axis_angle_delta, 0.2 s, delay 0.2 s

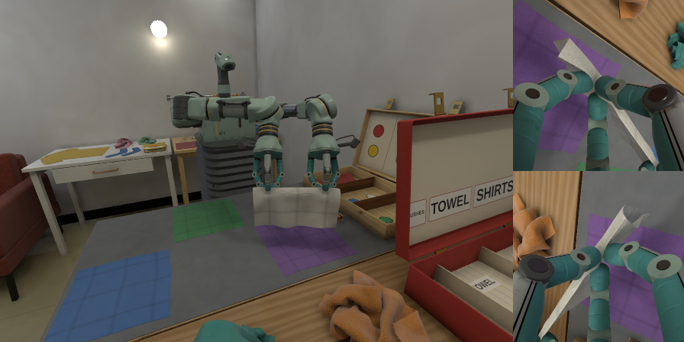R 681 -39 207, 48 -23 -85, -77 36 -53, 5, tips 0 -7 146, 10 7 147, -11 8 147. L 750 107 207, 48 -23 -85, 77 -36 53, 5, tips 0 6 145, 11 -7 147, -11 -8 147. Base. Camera 1257 -282 484, -88 32 -34, 35 94 -3

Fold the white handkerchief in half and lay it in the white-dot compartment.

right position: 0.0 -0.5 0.0; rotation: 1.00 0.02 0.02 0.2; gripper: 0.2; thumb: 0.0 0.4 -0.2; index: 0.0 -0.2 0.0; middle: 0.1 -0.2 0.0
left position: 0.0 -0.4 0.1; rotation: 0.98 -0.01 0.22 0.2; gripper: 0.2; thumb: 0.0 -0.3 -0.1; index: -0.1 0.1 0.0; middle: 0.1 0.2 -0.1
base: 0.0 1.7 0.9
